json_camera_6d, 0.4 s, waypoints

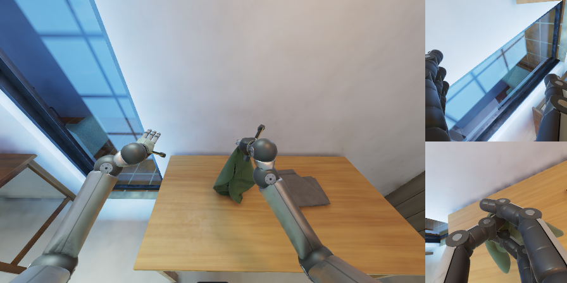R 146 17 666, -4 -5 100, 92 38 6, 0, tips 0 3 140, 23 -10 140, 0 17 151, -23 -10 140. L -318 24 706, -22 -8 97, -38 92 -1, 126, tips 0 76 145, 23 -74 147, 0 -74 147, -23 -74 147. Base. Head 0 40. Camera 854, 0 -76 -65
{"right": {"position": [0.146, 0.017, 0.666], "rotation": [0.381, -0.924, -0.028, 0.924, 0.379, 0.056], "gripper": 0.000, "thumb": [0.000, 0.003, 0.140], "index": [0.023, -0.010, 0.140], "middle": [0.000, 0.017, 0.151], "ring": [-0.023, -0.010, 0.140]}, "left": {"position": [-0.318, 0.024, 0.706], "rotation": [0.897, 0.375, 0.235, -0.383, 0.924, -0.015], "gripper": 0.126, "thumb": [0.000, 0.076, 0.145], "index": [0.023, -0.074, 0.147], "middle": [0.000, -0.074, 0.147], "ring": [-0.023, -0.074, 0.147]}, "base": [0.000, 0.000, 0.000], "head": [0.000, 0.699]}

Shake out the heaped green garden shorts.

{"right": {"position": [0.121, 0.024, 0.716], "rotation": [0.419, -0.908, -0.008, 0.906, 0.417, 0.076], "gripper": 0.000, "thumb": [0.000, 0.019, 0.129], "index": [0.023, -0.010, 0.140], "middle": [0.000, -0.013, 0.139], "ring": [-0.023, -0.011, 0.140]}, "left": {"position": [-0.318, 0.024, 0.706], "rotation": [0.896, 0.376, 0.235, -0.383, 0.923, -0.014], "gripper": 0.126, "thumb": [0.000, 0.076, 0.145], "index": [0.023, -0.074, 0.147], "middle": [0.000, -0.074, 0.147], "ring": [-0.023, -0.074, 0.147]}, "base": [0.000, 0.000, 0.000], "head": [0.000, 0.700]}
